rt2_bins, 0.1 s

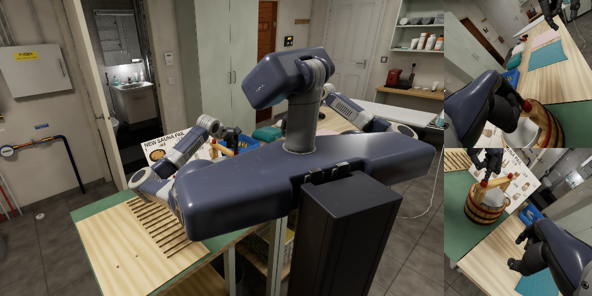R 501 -302 1192, 0 0 -100, 82 57 0, 19, tips 15 23 125, 15 71 126, 7 43 75, -10 40 66, -21 39 60. L 551 -57 1154, 13 -26 -96, -66 70 -28, 0, tips 21 -44 80, 17 -49 125, 6 -44 75, -10 -40 66, -23 -39 60. Base. Camera -360 297 1645, 85 -27 -45, -32 -95 -4

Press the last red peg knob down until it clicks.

0 128 128 128 128 128 128 205 128 128 128 128 128 128 128 128 128 128 128 128 128 128 128 128 128 134 128 128 128 255 128 128 128 128 128 128 128 128 128 128 128 128 128 128 128 128 128 128
